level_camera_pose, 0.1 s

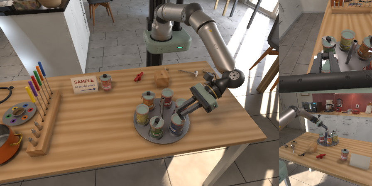R 162 519 424, -82 51 -27, -32 0 95, 17. Base. Camera 667, -1 70 71, 100 2 0
R540630356418551473468500595017 B500500500

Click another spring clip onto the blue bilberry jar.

R540630356418550472468500595008
